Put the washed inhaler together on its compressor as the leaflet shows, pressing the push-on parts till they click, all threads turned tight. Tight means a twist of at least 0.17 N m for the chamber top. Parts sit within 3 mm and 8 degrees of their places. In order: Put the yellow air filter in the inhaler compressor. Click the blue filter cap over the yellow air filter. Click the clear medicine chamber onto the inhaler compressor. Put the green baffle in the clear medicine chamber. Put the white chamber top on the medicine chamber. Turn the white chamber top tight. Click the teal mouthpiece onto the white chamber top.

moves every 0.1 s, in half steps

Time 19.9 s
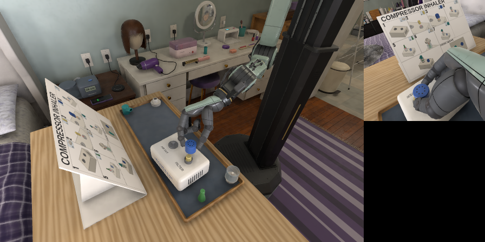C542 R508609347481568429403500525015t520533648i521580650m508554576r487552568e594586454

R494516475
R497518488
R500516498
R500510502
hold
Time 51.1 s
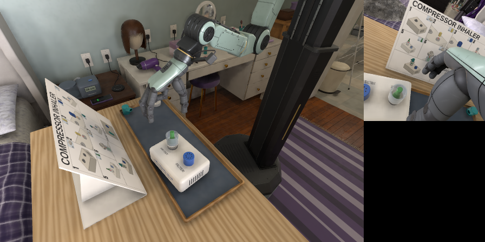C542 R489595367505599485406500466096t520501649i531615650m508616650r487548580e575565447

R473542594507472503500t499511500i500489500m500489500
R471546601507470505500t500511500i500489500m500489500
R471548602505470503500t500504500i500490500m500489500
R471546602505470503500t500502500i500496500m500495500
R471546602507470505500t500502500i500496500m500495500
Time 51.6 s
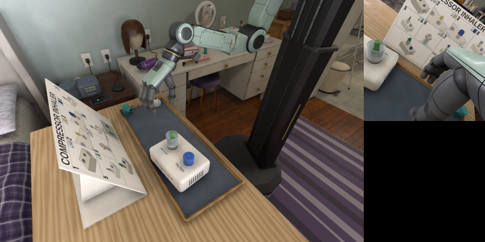C542 R481607397506600492420500439066t519514649i531599650m508598650r487548580e576568459

R471546602507470505500i500496500m500496500
R473546600505470505500t500503500
R474542596505470505500t500503500
R474540588505474505500t500500499
R476536579505478505500t500501500
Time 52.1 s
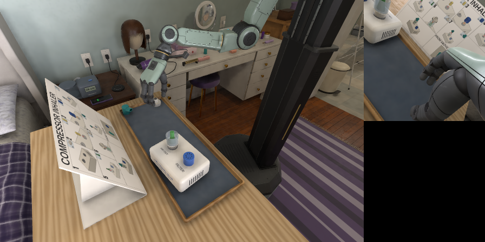C542 R474618422502600498439500421058t519517649i531595650m508595650r487548580e571567467

R482532569503480503500
R484526559502484502500
R486522548502492502500
R488520539
R492514528
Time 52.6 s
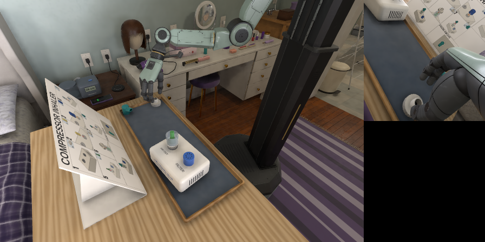C542 R469626440500600499450500413058t519518649i531595650m508595650r487548580e565565472

R496510519
R498508511
hold
hold
hold
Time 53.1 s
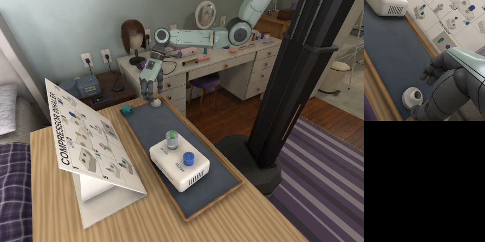C542 R468627443500600500450500413058t519518649i531595650m508595650r487548580e565565473

R500516500
R500530500
R500538500
R500538500
R500532500
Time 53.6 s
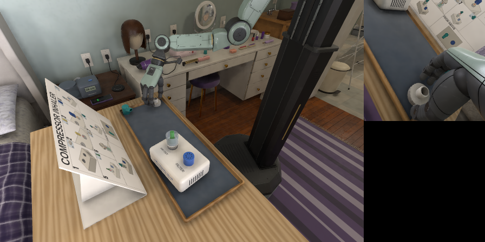C542 R468635443500600500450500413058t519518649i531595650m508595650r487548580e564565473

R500522500
R500512500
hold
hold
hold
R498500500500498500500t500502500i500498500m500498500
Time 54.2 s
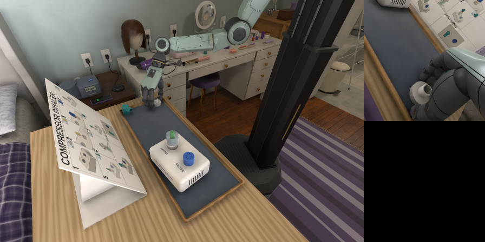C542 R468637443500600500450500413058t520518649i531595650m508594650r487548580e564565473

Rt500505500i500494500m500495500
Rt500508500i500491500m500491500
Rt500505500i500494500m500495500
Rt500504500i500494500m500495500
Rt500502499i500498499m500499499
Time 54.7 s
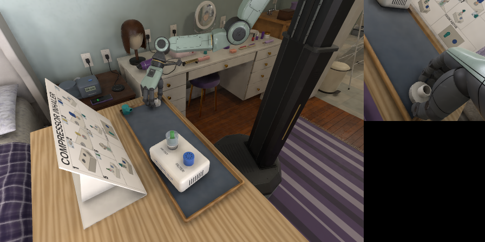C542 R468636443500600500451500413045t520523649i531587650m508587650r487548580e563564473

Rt500509498i499495499m500496499r500500498
Rt501516497i499493498m500494498r500500496
R500500500t501517497i499492499m500493498
R500488500i499491498m500492498r500500496
R502472498t502516497r500500497
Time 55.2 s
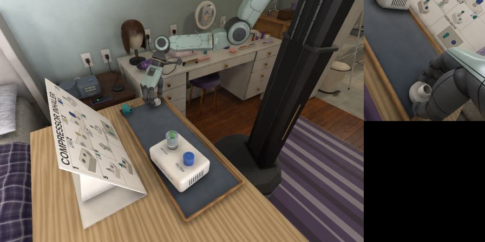C542 R468634443500600500451500413042t519525648i531586650m508586650r487548575e564565473

R503452487r500500497
R505438474500498500500r500501497
R509424457500494500500
R513416440500492500500r500501497
R519414426500490498500
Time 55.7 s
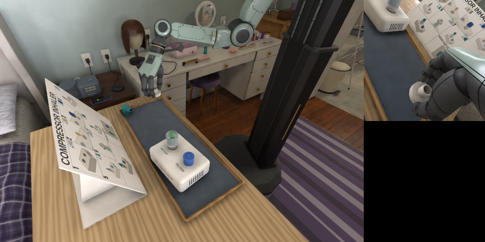C542 R471614431499600500454500411042t519525648i531586650m508586649r487549571e566566470

R521418416500490498500r500501497
R521436401500490498500
R525456390500488498500
R528478383500488500500r500502499
R529494379500490500500
